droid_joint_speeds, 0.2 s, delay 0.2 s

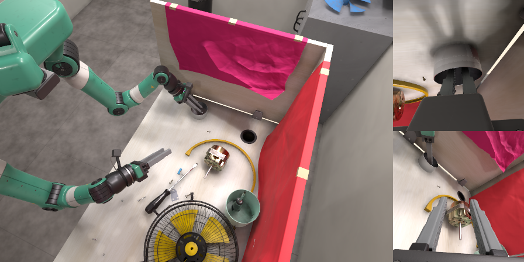R joints -19 12 115 -131 67 -85, 384 116 916, 40 88 -24, 70 -13 71, 39. L joints 40 12 113 -161 90 -29, 390 426 785, 64 11 -76, -11 99 6, 10. Torso joints 153. Base. Camera 641 -186 1714, -20 46 -86, 92 39 0

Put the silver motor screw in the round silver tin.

[0.00, -0.01, 0.01, 0.00, 0.00, 0.00, 0.50, 0.02, -0.10, 0.58, 0.39, 0.34, 0.01, 0.49, 0.000, 0.000, 0.000, 0.00]
